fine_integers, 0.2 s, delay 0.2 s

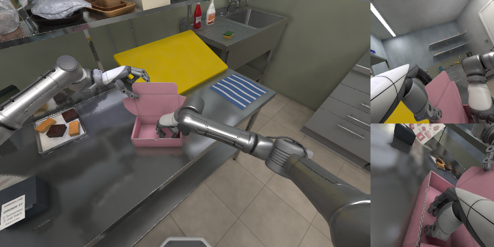R 586 81 869, 6 -1 -100, 25 97 1, 30, tips 15 27 134, 26 73 135, 7 73 136, -10 44 71. L 679 182 1068, 8 -65 -76, -46 65 -61, 59, tips 12 -13 134, 26 -89 135, 7 -88 135, -11 -43 71. Base. Head 0 49. Camera 130 1 1479, 66 0 -75, 0 -100 0
58628,8128,86911,3880,30576,26,2974,1474,2740,13426,2572,7330,13535,697,7338,13559,-1041,4351,7102,67905,18157,106842,7170,-27754,10542,5950,1235,-1275,13432,2580,-8864,13540,699,-8825,13540,-1090,-4330,7127,0,0,0,14,8502

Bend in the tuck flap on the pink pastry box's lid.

58611,7999,85432,3861,30592,-13,2760,1561,3220,13446,2642,7798,13652,694,7324,13558,-1039,4352,7111,67063,18263,106560,3718,-29306,11904,6008,1204,-1286,13431,2578,-8880,13541,697,-8840,13544,-1091,-4321,7078,24,3,-3,43,8496
